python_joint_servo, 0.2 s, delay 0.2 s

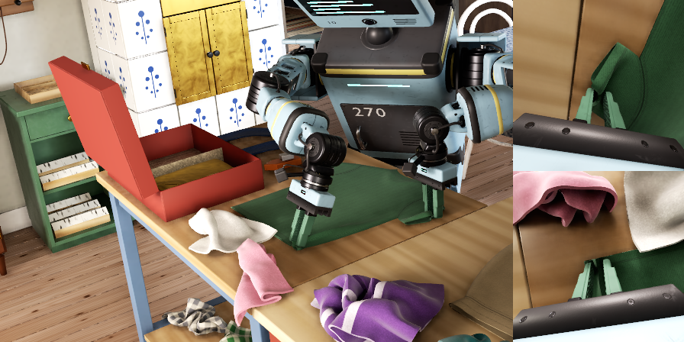R joints 131 -2 -110 55 81 -79 93, 690 -41 17, 35 -25 -90, -57 -82 1, 18. L joints 134 47 -104 114 93 -81 31, 482 212 15, 0 1 -100, -57 -82 0, 18. Torso joints 281. Base. Camera 2024 590 791, -82 -44 -38, -43 90 -11
right.servo_j([2.286, -0.030, -1.914, 0.953, 1.410, -1.372, 1.631])
right.gripper.move(0.018)
left.servo_j([2.341, 0.819, -1.815, 1.983, 1.623, -1.418, 0.545])
left.gripper.move(0.018)
torso.move(0.281)
base.move(0.000, 0.000, 0.000)

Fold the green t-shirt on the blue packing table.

right.servo_j([2.284, -0.026, -1.912, 0.957, 1.409, -1.368, 1.633])
right.gripper.move(0.013)
left.servo_j([2.336, 0.817, -1.818, 1.979, 1.621, -1.417, 0.544])
left.gripper.move(0.012)
